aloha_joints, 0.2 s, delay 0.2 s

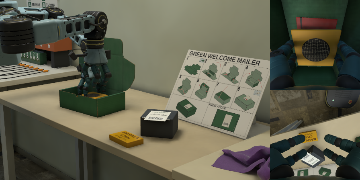R joints 105 97 -102 132 91 -94 -60, 332 -362 199, 0 0 -100, -9 100 0, 36, tips 19 -26 110, 19 26 110, -19 26 111, -19 -26 110. L joints 88 27 -110 99 85 -69 -80, 434 67 61, 0 -1 -100, 90 44 0, 95, tips 19 57 131, 19 -54 133, -19 -54 133, -19 57 132. Torso joints 720. Base. Camera -58 -1722 524, 35 91 -23, 93 -37 -1
[1.540, 0.465, -1.921, 1.736, 1.480, -1.210, -1.397, 0.85, 0.019, 0.057, 0.131, 0.019, -0.054, 0.133, -0.019, -0.054, 0.133, -0.019, 0.057, 0.132, 1.837, 1.700, -1.776, 2.307, 1.583, -1.633, -1.047, 0.32, 0.019, -0.026, 0.110, 0.019, 0.026, 0.110, -0.019, 0.026, 0.111, -0.019, -0.026, 0.110, 0.720, 0.000, 0.000, 0.000]

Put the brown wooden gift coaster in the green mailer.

[1.484, 0.441, -1.949, 1.695, 1.422, -1.167, -1.388, 0.71, 0.018, 0.041, 0.134, 0.019, -0.031, 0.134, -0.019, -0.031, 0.135, -0.019, 0.032, 0.135, 1.837, 1.700, -1.777, 2.307, 1.582, -1.632, -1.048, 0.32, 0.019, -0.027, 0.110, 0.019, 0.026, 0.110, -0.019, 0.026, 0.111, -0.019, -0.026, 0.110, 0.720, 0.000, 0.000, 0.000]
